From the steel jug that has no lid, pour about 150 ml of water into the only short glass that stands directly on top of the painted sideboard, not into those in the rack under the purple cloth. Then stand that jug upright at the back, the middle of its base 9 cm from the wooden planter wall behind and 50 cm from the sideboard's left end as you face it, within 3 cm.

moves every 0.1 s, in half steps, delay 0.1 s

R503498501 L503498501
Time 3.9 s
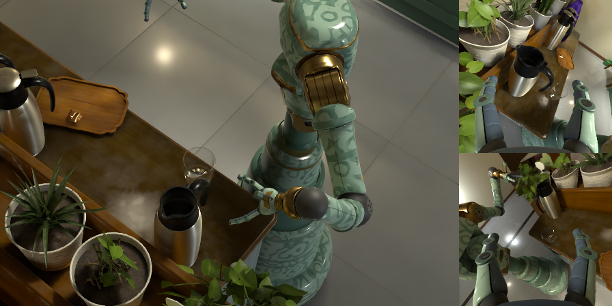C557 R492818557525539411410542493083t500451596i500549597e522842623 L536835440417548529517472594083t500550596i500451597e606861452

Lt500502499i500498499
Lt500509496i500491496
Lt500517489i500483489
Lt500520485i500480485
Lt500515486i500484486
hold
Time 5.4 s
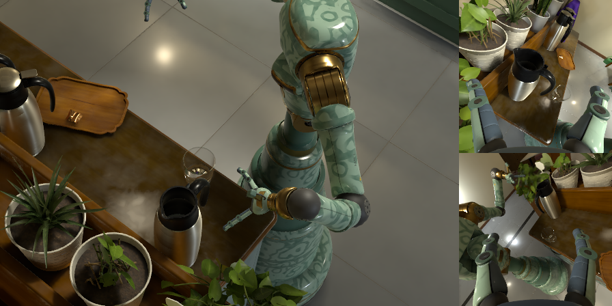C557 R492818557525539411410542493083t500451596i500549597e522842623 L530838442416544531523478595083t500566586i500435587e604864453

L474530511483516519500t500497502i500504502
L476534510483516519500t500497502
L477540508485514518500t500493505i500514507
L475554507486512515500t500484508i500530510
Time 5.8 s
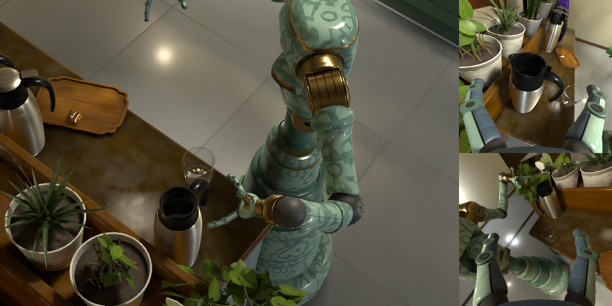C557 R492818557525539411410542493083t500451596i500549597e522842623 L524846444414537536536493593083t500561589i500441591e602869457

L472564505489510512500t500500501i500499499
L475560502t500504498i500490495
L483550500
R503498501 L492536501
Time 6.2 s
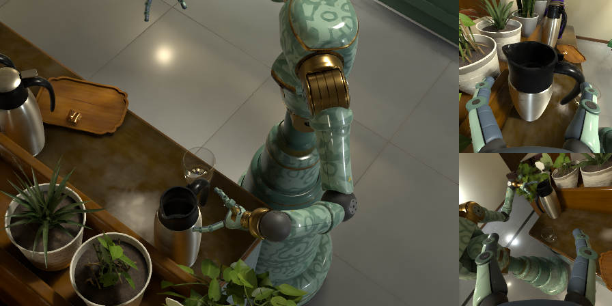C557 R492818557525539411410542493083t500451596i500549597e522842623 L519859444414534538540499591083t500560591i500442592e600874462

L496522499t500501499
hold
hold
hold
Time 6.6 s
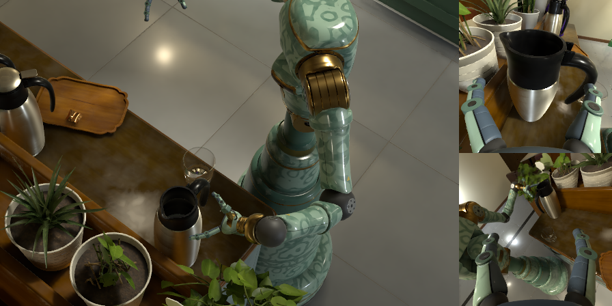C557 R492818557525539411410542493083t500451596i500549597e522842623 L518862444414534538540499592083t500561590i500440590e600874463

hold
hold
hold
L503496503
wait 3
L495504504t500499501i500501501
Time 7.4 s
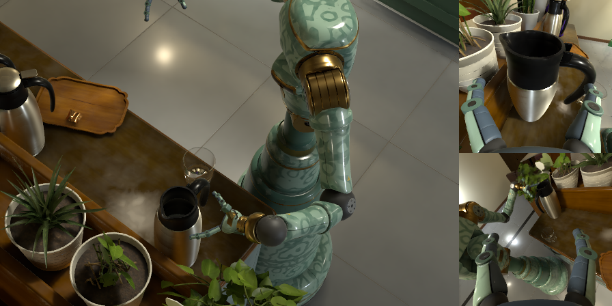C557 R492818557525539411410542493083t500451596i500549597e522842623 L518861444414534538540499592083t500561590i500440590e600874463

L486508507i500502501
L473512514t500494503i500510505
L462512518498502501500t500497502i500503502
L462510518t500492504i500510505
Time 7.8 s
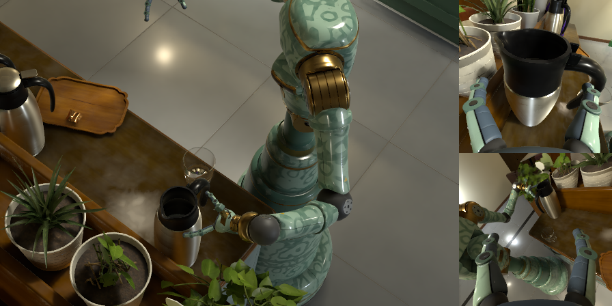C557 R492818557525539411410542493083t500451596i500549597e522842623 L512864446414534538541500591083t500557592i500445593e597875462

L467506516t500501500i500499500
L479500514t500501500
L488498508t500502499
hold
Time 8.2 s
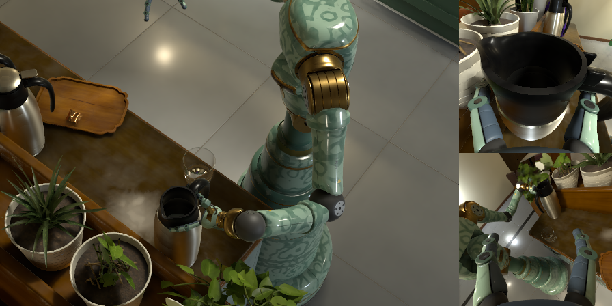C557 R492818557525539411410542493083t500451596i500549597e522842623 L507865449414535538541500591083t500557593i500445594e593875462

hold
Lt500492503i500506503
Lt500493504
hold
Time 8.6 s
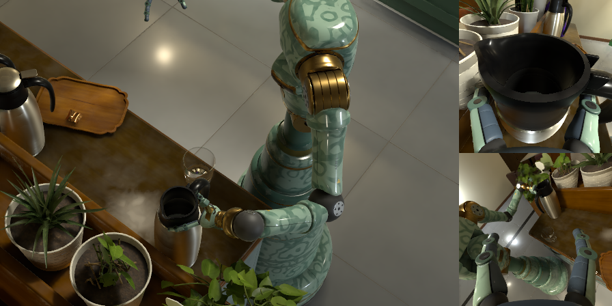C557 R492818557525539411410542493083t500450596i500549597e522842623 L506865449414535538541500591083t500551595i500448595e593875462

L501498502i500505502
Lt500497501i500499500
Lt500497500i500499500
Lt500495501i500510503
